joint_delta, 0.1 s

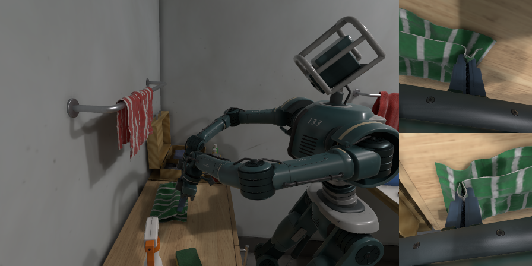R joints 80 34 -97 86 68 -66 54, 566 -158 42, 30 3 -95, -7 100 0, 3. L joints 81 11 -99 75 66 -72 74, 558 18 42, 30 3 -95, -7 100 1, 2. Torso joints 391. Base. Camera 513 781 585, -2 -95 -30, -100 1 3

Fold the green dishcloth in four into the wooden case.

R496496499506502487517497 L496509503507510501484498 B500500500
